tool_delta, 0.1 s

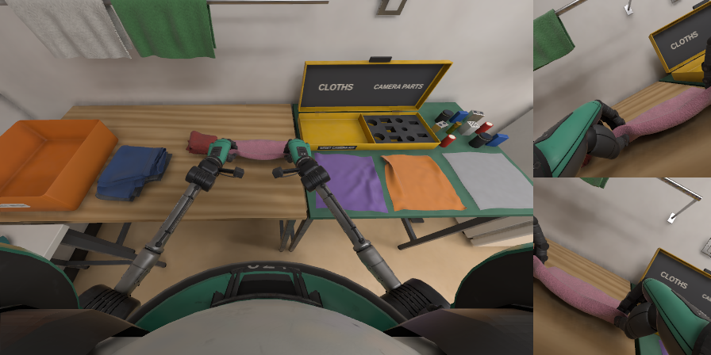R 75 524 447, -23 84 49, -1 -51 86, 1, tips 13 36 124, 17 53 126, 4 51 125, -12 49 120, -27 53 109. L -124 524 448, 22 84 50, -1 51 -86, 1, tips 15 -43 123, 20 -59 125, 4 -59 125, -13 -52 121, -27 -56 109. Base. Head 0 54. Camera 570, 0 84 54, 100 0 0

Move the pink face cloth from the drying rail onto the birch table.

R500489501497500499499t504527489i503483493m500493497r500500500l500501500 L500512501503500501499t502481492i500512495m501506498r500501500l500499500 B500500500
